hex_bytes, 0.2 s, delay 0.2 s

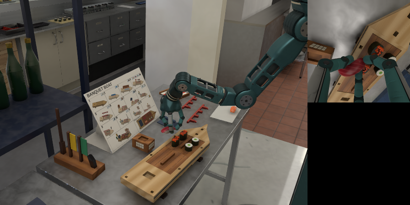R 100 707 1107, 11 99 -9, 77 -14 -62, 26, tips 0 -22 152, 18 10 152, -19 11 152. Base. Camera 831, 1 46 89, 100 -2 0

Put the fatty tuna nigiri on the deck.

5DC82382189F82F592EBA80080080080080080080D800800800800800
